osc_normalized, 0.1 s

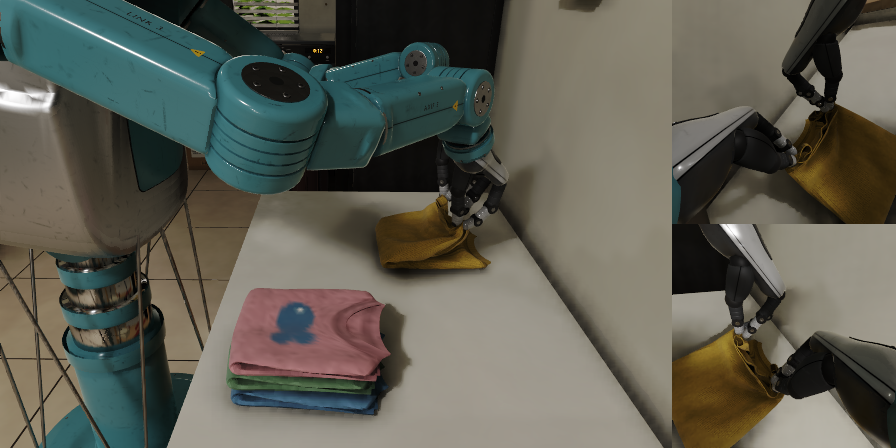R 602 -37 826, -22 13 -97, 90 40 -15, 0, tips 13 40 125, 20 45 124, 4 51 125. L 601 66 827, -22 -14 -97, -91 39 15, 0, tips 15 -42 125, 22 -52 126, 4 -52 124. Base. Camera 421 -729 1152, -2 90 -44, 100 2 0

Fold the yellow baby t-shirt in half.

[0.019, -0.002, -0.054, 0.001, 0.018, 0.004, 1.00, 0.000, 0.000, 0.000, 0.000, 0.000, 0.000, 0.000, 0.000, 0.000, 0.018, 0.004, -0.053, 0.000, 0.005, 0.001, 1.00, 0.000, 0.000, 0.000, 0.000, 0.000, 0.000, 0.000, 0.000, 0.000, 0.000, 0.000, 0.000]
